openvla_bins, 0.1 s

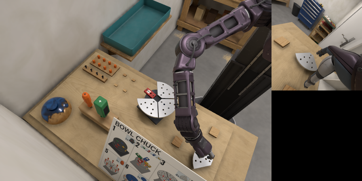R 260 241 731, 0 52 86, 81 51 -31, 81, tips 13 -11 103, 20 89 104, 6 90 105, -8 34 56, -18 33 50. Base. Camera 854, 2 -51 -86

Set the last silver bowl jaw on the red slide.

135 133 130 128 128 128 255 128 128 128 128 128 128 128 128 128 128 128 128 128 128 128 128 128 128
